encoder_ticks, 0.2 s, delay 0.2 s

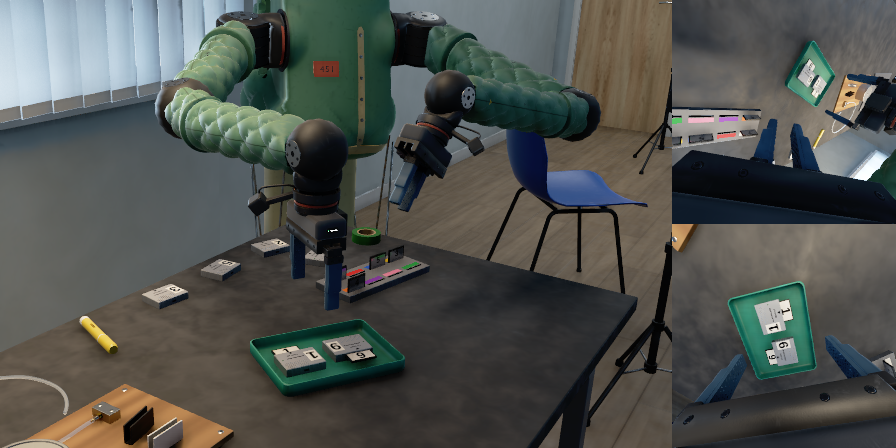R joints 82 26 -71 47 -106 95 -81, 1065 -326 123, 0 0 -100, -99 -16 0, 110. L joints 78 21 -72 88 74 -66 95, 902 -127 192, 30 -51 -81, 41 -69 59, 20. Torso joints 614. Camera 2129 -634 615, -90 29 -33, 29 96 3
2978,2344,1240,2577,840,3133,1132,110,2932,2287,1231,3051,2891,1293,3126,20,614

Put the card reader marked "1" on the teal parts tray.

2981,2350,1241,2591,843,3140,1138,110,2932,2287,1231,3051,2892,1293,3125,20,614
